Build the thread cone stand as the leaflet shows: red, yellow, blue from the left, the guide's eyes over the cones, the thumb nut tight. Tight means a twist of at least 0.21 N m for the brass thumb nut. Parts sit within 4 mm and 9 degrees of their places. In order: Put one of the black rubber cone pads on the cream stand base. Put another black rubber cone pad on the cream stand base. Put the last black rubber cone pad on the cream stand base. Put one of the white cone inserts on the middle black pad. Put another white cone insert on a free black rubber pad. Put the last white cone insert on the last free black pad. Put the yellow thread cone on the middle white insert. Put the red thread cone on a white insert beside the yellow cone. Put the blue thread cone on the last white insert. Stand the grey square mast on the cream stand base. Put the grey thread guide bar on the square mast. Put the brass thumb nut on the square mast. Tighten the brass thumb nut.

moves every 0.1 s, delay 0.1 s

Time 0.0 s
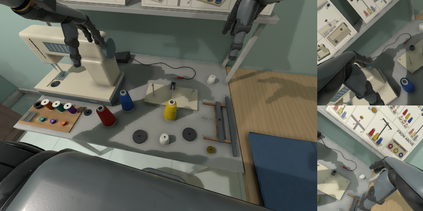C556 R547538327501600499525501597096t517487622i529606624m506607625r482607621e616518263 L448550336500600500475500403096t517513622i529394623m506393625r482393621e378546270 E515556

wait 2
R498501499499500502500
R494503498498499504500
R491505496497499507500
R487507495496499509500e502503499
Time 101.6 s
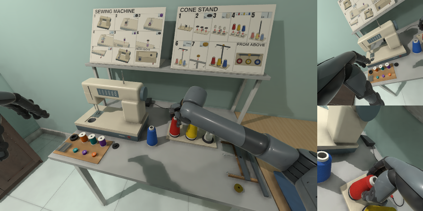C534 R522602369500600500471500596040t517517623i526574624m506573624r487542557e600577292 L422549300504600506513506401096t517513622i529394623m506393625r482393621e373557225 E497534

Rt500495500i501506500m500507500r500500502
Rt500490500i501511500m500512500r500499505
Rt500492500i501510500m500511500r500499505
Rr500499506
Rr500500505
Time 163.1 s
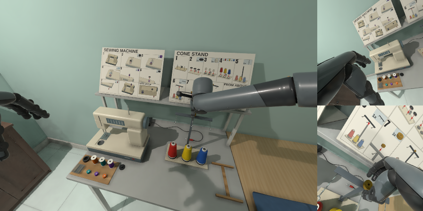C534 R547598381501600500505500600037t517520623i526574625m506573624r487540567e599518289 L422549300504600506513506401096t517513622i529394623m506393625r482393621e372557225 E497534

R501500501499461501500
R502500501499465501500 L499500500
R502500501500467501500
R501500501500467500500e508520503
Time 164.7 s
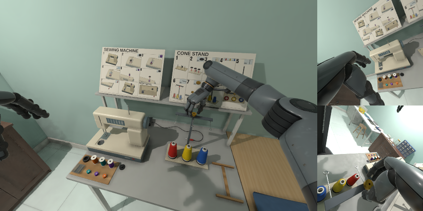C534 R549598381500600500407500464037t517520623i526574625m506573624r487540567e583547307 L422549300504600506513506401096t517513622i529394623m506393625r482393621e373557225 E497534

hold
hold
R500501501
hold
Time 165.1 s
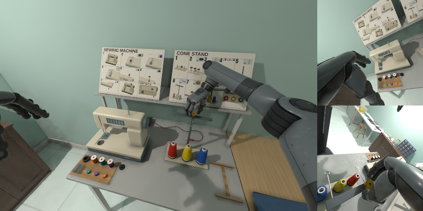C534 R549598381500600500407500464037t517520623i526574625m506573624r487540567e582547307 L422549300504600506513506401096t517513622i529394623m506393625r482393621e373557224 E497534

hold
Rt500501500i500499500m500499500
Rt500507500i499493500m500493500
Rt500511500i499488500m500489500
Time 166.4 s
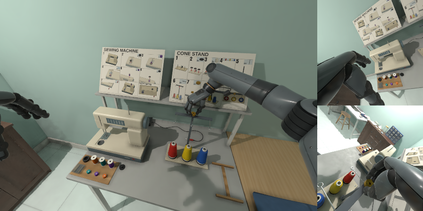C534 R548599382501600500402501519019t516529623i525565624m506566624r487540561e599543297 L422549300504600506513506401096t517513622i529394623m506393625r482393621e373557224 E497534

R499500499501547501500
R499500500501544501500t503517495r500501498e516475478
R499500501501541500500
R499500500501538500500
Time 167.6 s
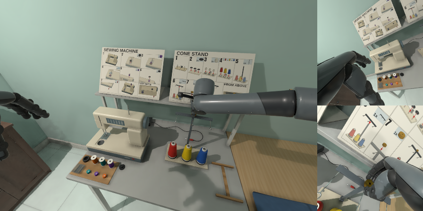C534 R548599382499600500549500587019t517529623i525565624m506566624r487542557e595529297 L422549300504600506513506401096t517513622i529394623m506393625r482393621e373557225 E497534

R499499501500554499500e456504527
R499499500500554500500
R499499499500555500500
R500499499499555500500e452516520
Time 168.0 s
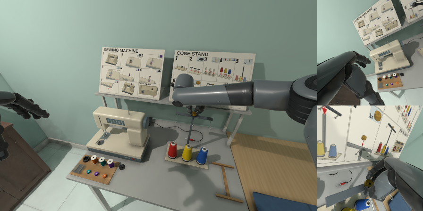C534 R548599383500600501599500515019t517529623i525565624m506566624r487542557e578533307 L422549300504600506513506401096t517513622i529394623m506393625r482393621e373557224 E497534

R500500499498554500500e445511516
R499500498499548500500e444506511
R498500498499540500500e447510505
R499499499500528500500e459514504
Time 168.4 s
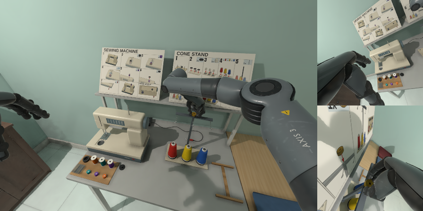C534 R548599383500600500588500452019t517529623i525565624m506566624r487542557e556537312 L422549300504600506513506401096t517513622i529394623m506393625r482393621e373557224 E497534

R499499500500514500500
hold
hold
hold
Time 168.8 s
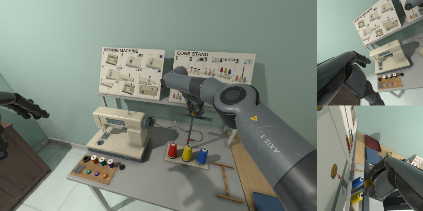C534 R548599383500600500577500437019t517529623i525565624m506566624r487542557e550540312 L422549300504600506513506401096t517513622i529394623m506393625r482393621e373557224 E497534

hold
hold
R500498499
hold
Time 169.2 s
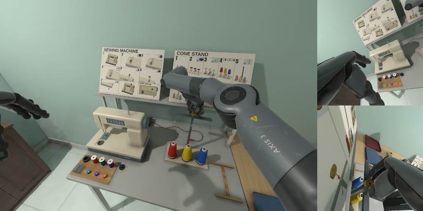C534 R548599383500600500577500437019t517530623i525565624m506566624r487542557e550540312 L422549300504600506513506401096t517513622i529394623m506393625r482393621e373557224 E497534

hold
hold
hold
Rt501509498i500495499m500495498
Rt500501500i500499500m500499500
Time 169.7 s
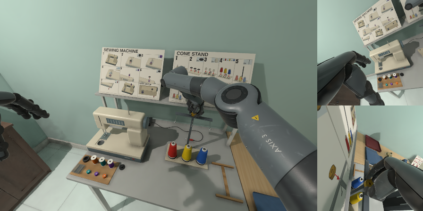C534 R548599382500600500577500437019t517529623i525565624m506566624r487542557e550540312 L422549300504600506513506401096t517513622i529394623m506393625r482393621e373557224 E497534

Rt500499500i500501500m500501500
Rt500499500i500502500m500502500
Rt500499500i500502500m500502500
Rt500498500i500503500m500502500
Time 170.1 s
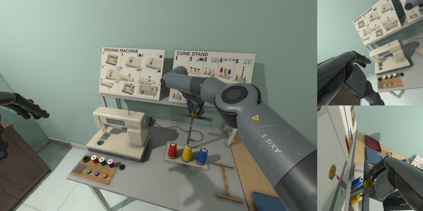C534 R548599382500600500577500437024t517527623i525567625m506568625r487542557e550539312 L422549300504600506513506401096t517513622i529394623m506393625r482393621e373557224 E497534

Rt500494500i501506500m500506500r500499503
Rt500494500m500505500r500499505
Rr500498506
Rt500498500r500499506
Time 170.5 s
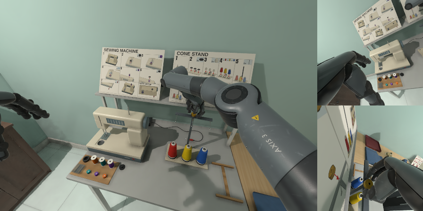C534 R548599382500600500577500437035t517521623i526573625m506573625r487541562e550539312 L422549300504600506513506401096t517513622i529394623m506393625r482393621e373557224 E497534

hold
Rt500499500r500500503
hold
R500499500
R500499500500493500500
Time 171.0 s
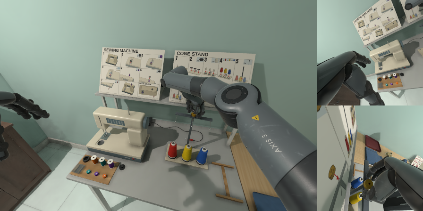C534 R548599382500600500577500437036t516520623i526573625m506573625r487540566e550539312 L422549300504600506513506401096t517513622i529394623m506393625r482393621e373557224 E497534

R500499500500478500500
R500499500500464500500e532465491
R500498499500453500500
R500498499500448500500
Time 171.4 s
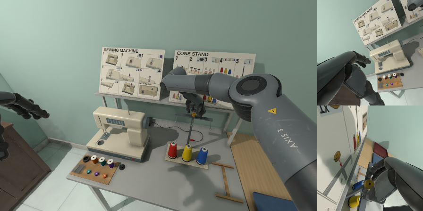C534 R548598383501600500596499471037t516520623i526573625m506574625r487540567e562527309 L422549300504600506513506401096t517513622i529394623m506393625r482393621e373557224 E497534

R499498499500446501500e542471481
R499499499500446501500
R500500499500446500500
R500501499500446500500e544491475
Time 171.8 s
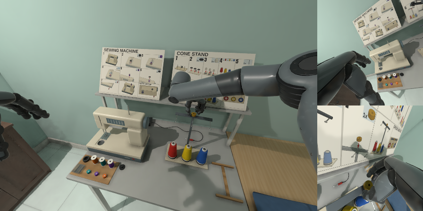C534 R548598382501600500587500548037t516520623i526573625m506574625r487540567e581518300 L422549300504600506513506401096t517513622i529394623m506393625r482393621e373557225 E497534

R500501499500446501500
R500500499500446501500e540501474
R501500499500447501500
R501500499500450501500
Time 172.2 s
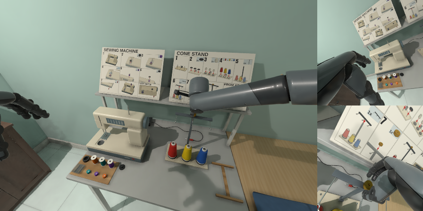C534 R547598382501600500525500597037t516520623i526573625m506574625r487540567e597517290 L422549300504600506513506401096t517513622i529394623m506393625r482393621e373557225 E497534

R502500500500457500500e516503487
R502500501500463500500
R501500501499465501500
R501500501499467501500e507515502
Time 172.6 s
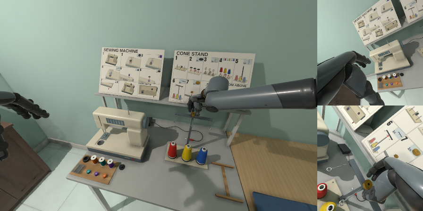C534 R548598381500600500458501591037t516520623i526573625m506574625r487540567e602519286 L422549300504600506513506401096t517513622i529394623m506393625r482393621e373557225 E497534

R501500500500467500500e510526505
R501501500500466499500e509534508
R502500500500461500500e503541515
R501500500499455500500e493544521
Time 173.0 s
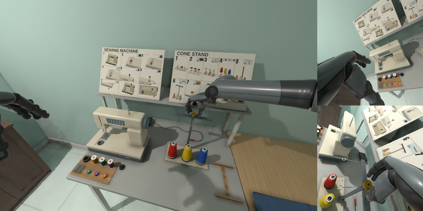C534 R548598382501600500424500565037t516520623i526573625m506574625r487540567e605533290 L422549300504600506513506401096t517513622i529394623m506393625r482393621e373557225 E497534

R501502500499450500500
R500503500499448500500
R499502500499451500500
R499502499499457500500
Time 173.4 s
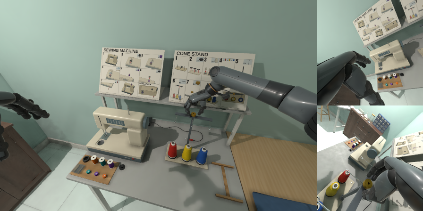C534 R548598382499600501401500490037t516520623i526573625m506574625r487540567e592545302 L422549300504600506513506401096t517513622i529394623m506393625r482393621e373557224 E497534

R499501499499471499500
R500500499499487499500
R501499499
hold
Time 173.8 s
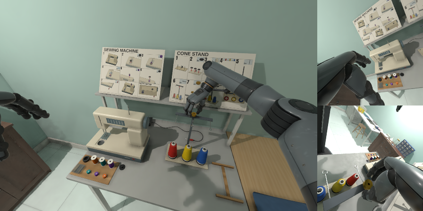C534 R548599382499600500407499464037t516520623i526573625m506574625r487540567e582547307 L422549300504600506513506401096t517513622i529394623m506393625r482393621e373557224 E497534

hold
hold
hold
R499501501
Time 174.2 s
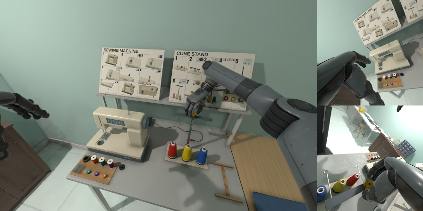C534 R548599382500600500407500464037t516520623i526573625m506574625r487540567e582547307 L422549300504600506513506401096t517513622i529394623m506393625r482393621e373557224 E497534

hold
hold
Rt500501500i500499500m500498500
Rt500507500i499493500m500493500
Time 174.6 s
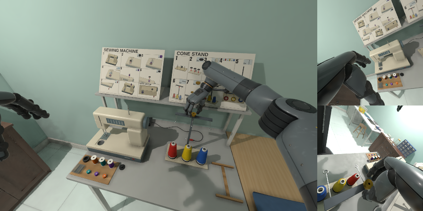C534 R548599382500600500407500464036t516520623i526573625m506573625r487540567e581547308 L422549300504600506513506401096t517513622i529394623m506393625r482393621e373557224 E497534

Rt500512500i499489500m500488500
Rt501504499i500498499m500498499
Rt501510498i500496499m500496498r500500498
Rt502516495i499493497m500494496r500500497
R501499500500501500500t501517495i499490497m500492497r500500497
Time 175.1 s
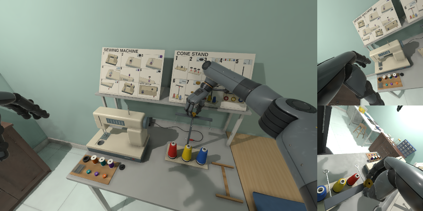C534 R548599382500600500407500464021t517529623i525567624m506566624r487540565e581547308 L422549300504600506513506401096t517513622i529394623m506393625r482393621e373557224 E497534

R500499500500512499500i499490497m500492497r500500497e517495492
R500499500500527499500r500500497
R501499499501540500500r500500497
R501499498501549500500i499491498r500500497e549484466
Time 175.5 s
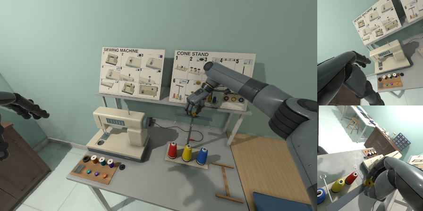C534 R548599382501600500401501490019t516530623i525566624m506565623r487540562e594545301 L422549300504600506513505401096t517513622i529394623m506393625r482393621e373557224 E497534

R500499498501550501500
R499499499501547501500t503516496r500501498e527476471
R499500500501544500500
R499500501501541500500e510477482
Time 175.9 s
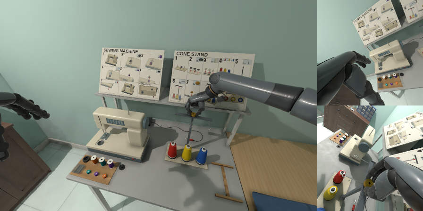C534 R548599382501600499422501563019t516529623i525566624m506565623r487541558e606535289 L422549300504600506513506401096t517513622i529394623m506393625r482393621e373557225 E497534

R499500500501539501500t503516495r500501498
R500499500502538501500
R499499500502539500500e498490498
R499499501501540500500
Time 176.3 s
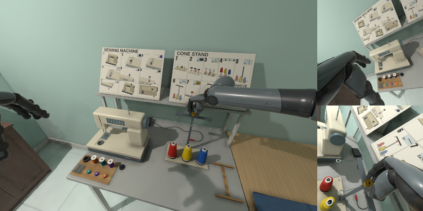C534 R548599382500600500462500592019t516530623i525566624m506565623r487542557e607530286 L422549300504600506513506401096t517513622i529394623m506393625r482393621e373557225 E497534

R498499502501544500500
R499499502501550500500e481498518
R499499501501554500500
R499499501500555500500
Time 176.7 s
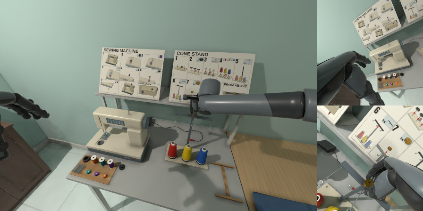C534 R548599382500600500529500596019t516530623i525566624m506565624r487542556e600529293 L422549300504600506513506401096t517513622i529394623m506393625r482393621e373557225 E497534

R499499502500555500500e460501529
R499499501500554499500
R499499500500554499500
R499499500499555500500e452511523
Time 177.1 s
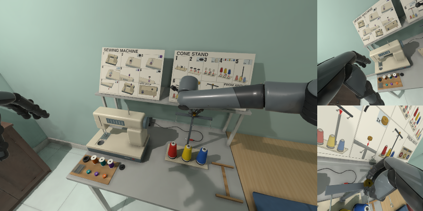C534 R548599383500600501589500546019t516530623i525566624m506565624r487542556e583531304 L422549300504600506513506401096t517513622i529394623m506393625r482393621e373557224 E497534

R500499500499555500500
R500500499499554499500e446513516
R500500498499549500500e444508512
R499499498499541500500e446510506
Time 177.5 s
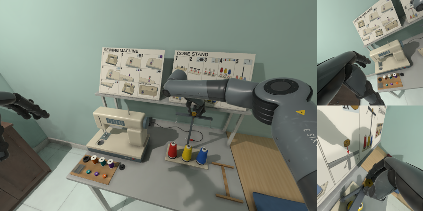C534 R548600383500600500595500468019t516530623i525566624m506565624r487542556e561536311 L422549300504600506513506401096t517513622i529394623m506393625r482393621e373557224 E497534

R499499499500530500500e457514503
R499499499500515500500
R500499499
hold
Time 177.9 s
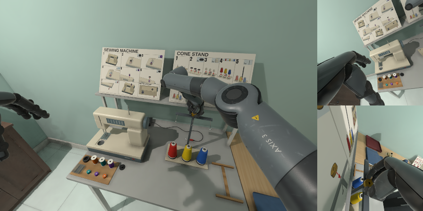C534 R548600383500600500577500437019t516530623i525566624m506565624r487542556e550540312 L422549300504600506513506401096t517513622i529394623m506393625r482393621e373557224 E497534

hold
hold
hold
R500498499
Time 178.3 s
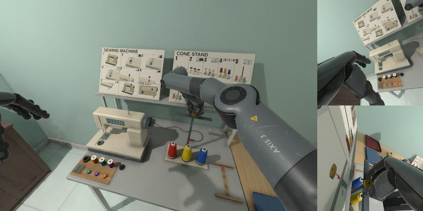C534 R548600383500600500578500437019t517530623i525566624m506565624r487542556e550540312 L422549300504600506513506401096t517513622i529394623m506393625r482393621e373557224 E497534

R500498499
hold
hold
hold
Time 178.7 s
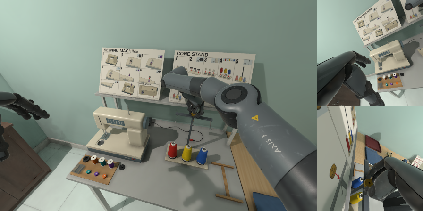C534 R548599382500600500578500437019t517530623i525566624m506565624r487542556e550540312 L422549300504600506513506401096t517513622i529394623m506393625r482393621e373557224 E497534

Rt501510498i500494499m500495499r500501500
Rt500502500i500499500m500499500r500501500
Rt500499500i500501500m500501500r500499500
Rt500499500i500501500m500502500r500499500
Rt500499499i500502499m500502499
Rt500498500i500502500m500502500
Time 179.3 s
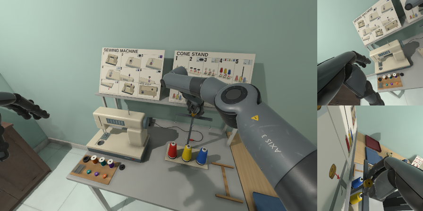C534 R548599383500600500578500437025t516527623i526569624m506568624r487542556e550540312 L422549300504600506513506401096t517513622i529394623m506393625r482393621e373557224 E497534

Rt500493500i501506500m500506500r500499503
Ri500504500r500499505
Ri500503500r500500507
Rr500499506
Rr500500505
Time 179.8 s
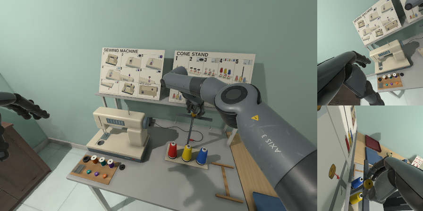C534 R548599382500600500578500437036t516521623i526573624m506573624r487541563e550540312 L422549300504600506513506401096t517513622i529394623m506393625r482393621e373557224 E497534

R500499500
R500499500500494500500e504490498
R499499500500480500500e515473495
R499498500500465500500
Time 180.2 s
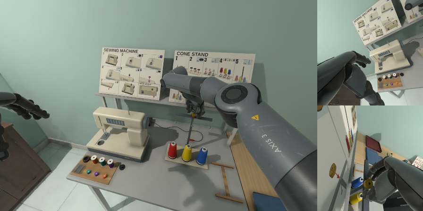C534 R548599383500600500582500443036t516521623i526573625m506573624r487541566e553534311 L422549300504600506513506401096t517513622i529394623m506393625r482393621e373557224 E497534

R501498499500454500500
R501498499500449501500
R500499499500447501500
R499500499500446500500e542476479
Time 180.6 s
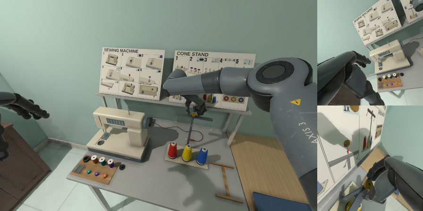C534 R548598383500600500600500508036t516521623i526573625m506573624r487541566e570520305 L422549300504600506513506401096t517513622i529394623m506393625r482393621e373557225 E497534

R499500499500446500500
R499500499500446500500e544489475
R500500499500446501500
R501500499500446501500e542501474
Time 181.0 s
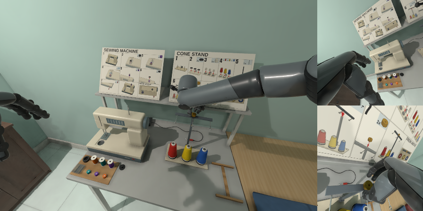C534 R548598382501600500555500583036t516521623i526573625m506573624r487541566e588515295 L422549300504600506513506401096t517513622i529394623m506393625r482393621e373557225 E497534

R502501499500446501500
R501500499500449501500
R501500500500457500500
R501500501500464500500
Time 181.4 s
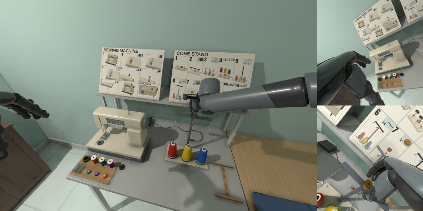C534 R547598381501600500485500599036t516521623i526573625m506573624r487541566e600517287 L422549300504600506513506401096t517513622i529394623m506393625r482393621e372557225 E497534

R501500501499466501500
R501500501499467501500e507513501
R501500500500467500500e511525504
R502501500500466500500e511535507
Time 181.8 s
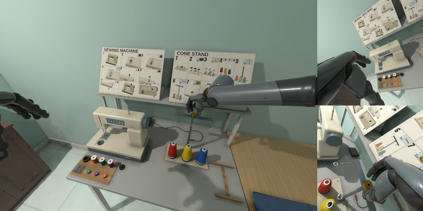C534 R548598381500600500445500583036t516521623i526573625m506573624r487541566e604523287 L422549300504600506513506401096t517513622i529394623m506393625r482393621e373557225 E497534

R502500500500462500500e505539512
R501500500499456500500e496544518
R500501500499451500500
R500503500499448500500
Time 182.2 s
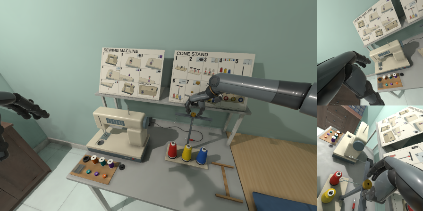C534 R548598382500600500408500538036t516521623i526573625m506573624r487541566e602540295 L422549300504600506513506401096t517513622i529394623m506393625r482393621e372557225 E497534

R499502500499450500500
R499502499499455500500
R499502499499468499500
R499501499499485499500
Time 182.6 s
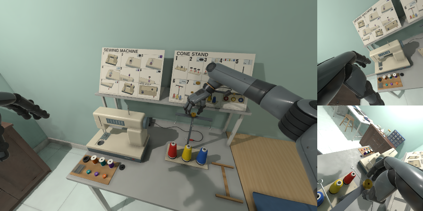C534 R548599382499600501404499471036t516521623i526573625m506573624r487541566e584547306 L422549300504600506513506401096t517513622i529394623m506393625r482393621e373557224 E497534

hold
R502499499
hold
hold
